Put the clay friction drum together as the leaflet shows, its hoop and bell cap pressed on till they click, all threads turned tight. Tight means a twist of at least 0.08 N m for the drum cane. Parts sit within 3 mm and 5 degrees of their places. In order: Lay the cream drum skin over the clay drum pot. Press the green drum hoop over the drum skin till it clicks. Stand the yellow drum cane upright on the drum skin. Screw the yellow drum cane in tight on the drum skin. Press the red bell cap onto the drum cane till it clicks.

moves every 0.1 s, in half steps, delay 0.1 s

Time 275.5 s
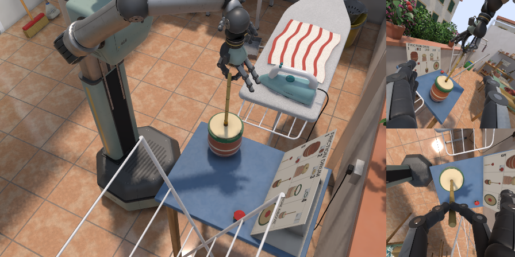C552 R528729486500600500584500446000t500490645i523598633m500506646r477597633e451659488 L539737557509506401408461489126t500576645i523426647m500426647r477426647e497681675

Rt500505500
Rt500508497i500498501m500487494r500499501
Rt500513493i500494505m500479488r500496504
Rr500494505
Rt500508495i500497503m500485492r500496503
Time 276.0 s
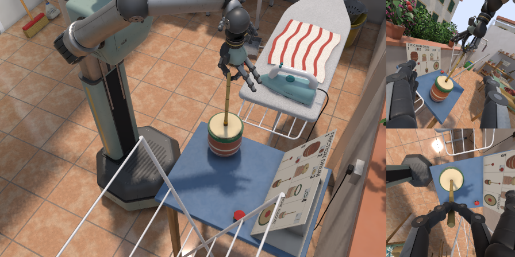C552 R528729486500600500584500446000t500492644i523598633m500505646r477599632e451659488 L539737557509506401408461489126t500576645i523426647m500426647r477426647e497681675

Rt500498498i500502499m500499497r500500499
Rt500489500i500505496m500512500r500505496
R496498499500498500500t500487501m500515501
R496496499t500489501m500514501
R494494500500498500500m500510501r500502499
